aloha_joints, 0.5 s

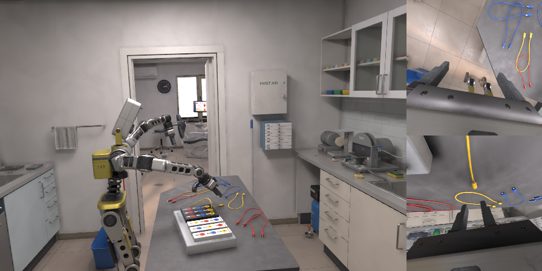R joints 106 58 -123 77 -72 34 -7, 620 -372 86, 61 20 -77, -32 95 0, 29. L joints 132 55 -102 108 109 -96 57, 418 240 287, 24 0 -97, 8 -100 2, 110. Torso joints 473. Base. Camera 270 -1954 679, 17 97 -15, 98 -17 -4
[2.302, 0.957, -1.776, 1.879, 1.895, -1.675, 0.995, 1.00, 1.848, 1.008, -2.145, 1.336, -1.261, 0.587, -0.119, 0.27, 0.473, 0.000, 0.000, 0.000]

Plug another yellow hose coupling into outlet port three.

[2.302, 0.958, -1.776, 1.879, 1.895, -1.675, 0.995, 1.00, 1.743, 0.951, -2.156, 1.299, -1.288, 0.479, -0.075, 0.27, 0.473, 0.000, 0.000, 0.000]
